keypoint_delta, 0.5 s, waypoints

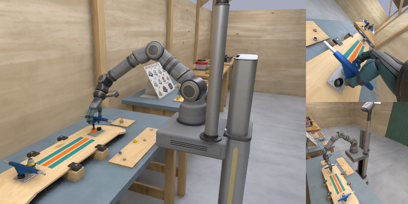R -287 436 1118, -4 100 -9, -40 -10 -91, 60, tips 13 3 104, 20 75 105, 5 75 105. Base. Camera 559, 0 29 96, 100 -1 0

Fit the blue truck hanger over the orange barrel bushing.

R503520500490499487502501514t501515500i499493500m500494500
